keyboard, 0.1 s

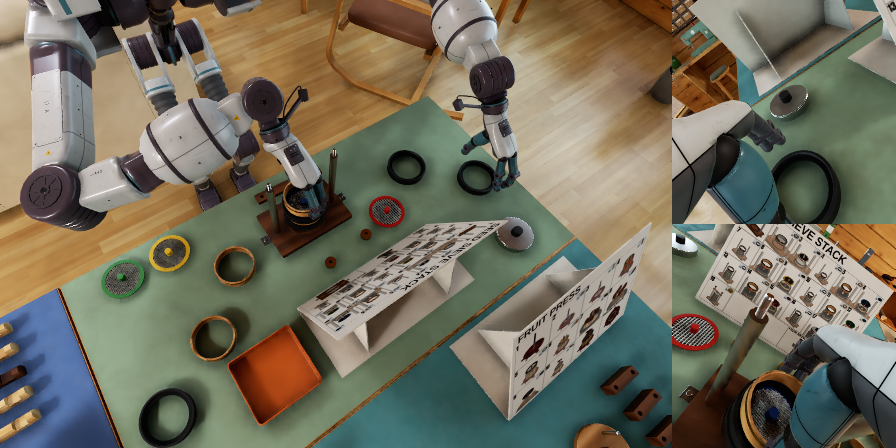R -39 808 503, 0 100 0, 57 0 -82, 92, tips 22 1 154, 34 114 155, 9 114 155. L 464 878 649, 0 100 0, -57 0 82, 119, tips 22 13 151, 34 -128 154, 9 -130 155. Base. Camera 937, 4 89 46, 100 -5 0

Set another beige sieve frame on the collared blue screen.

R> f3 x15
